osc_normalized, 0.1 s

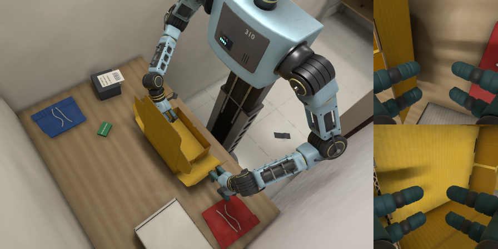R 284 -87 80, 1 59 -80, 1 80 59, 23, tips 18 -20 110, 19 19 109, -19 19 109, -19 -20 109. L 286 258 90, 0 -37 -93, 1 93 -37, 33, tips 19 24 109, 19 -24 109, -19 -24 109, -19 25 110. Base. Camera 693 360 1129, -39 -33 -86, -78 62 12

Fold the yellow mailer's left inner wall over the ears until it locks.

[0.000, 0.000, 0.000, 0.000, 0.000, 0.000, 0.56, 0.000, 0.000, 0.000, 0.000, 0.000, 0.000, 0.000, 0.000, 0.000, 0.000, 0.000, 0.000, -0.002, -0.016, -0.067, 0.000, 0.000, 0.000, 0.42, 0.000, 0.000, 0.000, 0.000, 0.000, 0.000, 0.000, 0.000, 0.000, 0.000, 0.000, 0.000, 0.000, 0.000, 0.000]
